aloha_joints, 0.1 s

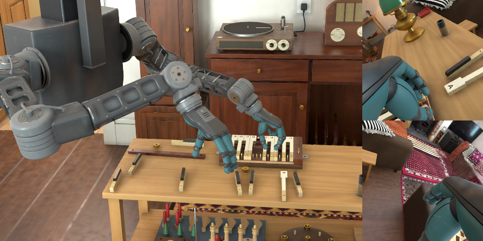R joints 82 31 -75 101 -129 87 -113, 588 -60 345, 0 0 -100, 100 0 0, 96, tips 15 -12 123, 21 106 124, 4 106 125, -13 107 122. L joints -40 46 27 116 30 -54 43, 381 536 93, 6 -6 -100, -84 -54 -2, 21, tips 15 -29 125, 23 -65 126, 6 -65 125, -10 -40 66. Torso joints 393. Base. Camera 1409 -1121 1019, -60 69 -39, 76 64 -4
[-0.695, 0.798, 0.468, 2.023, 0.529, -0.938, 0.755, 0.21, 0.015, -0.029, 0.125, 0.023, -0.065, 0.126, 0.006, -0.065, 0.125, -0.010, -0.040, 0.066, 1.427, 0.533, -1.317, 1.767, -2.258, 1.522, -1.979, 1.00, 0.015, -0.012, 0.123, 0.021, 0.106, 0.124, 0.004, 0.106, 0.125, -0.013, 0.107, 0.122, 0.393, 0.000, 0.000, 0.000]

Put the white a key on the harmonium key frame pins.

[-0.502, 0.839, 0.276, 2.015, 0.420, -1.051, 0.857, 0.22, 0.015, -0.029, 0.125, 0.023, -0.065, 0.125, 0.006, -0.065, 0.125, -0.010, -0.040, 0.065, 1.427, 0.533, -1.316, 1.768, -2.257, 1.522, -1.979, 1.00, 0.015, -0.012, 0.123, 0.021, 0.106, 0.124, 0.004, 0.106, 0.125, -0.013, 0.107, 0.122, 0.394, 0.000, 0.000, 0.000]
